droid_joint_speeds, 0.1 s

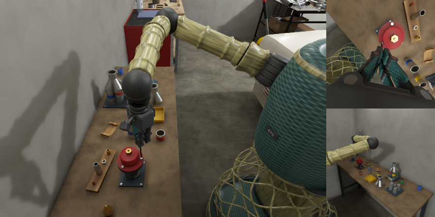R joints 111 39 77 113 -75 -84 -136, 663 -81 212, 1 1 -100, 45 -89 0, 4. Torso joints 589. Camera 688 374 735, -17 -75 -64, -98 22 0

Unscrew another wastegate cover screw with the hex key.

[0.19, -0.01, -0.22, 0.02, 0.09, 0.15, 1.76, 1.00, 0.002]
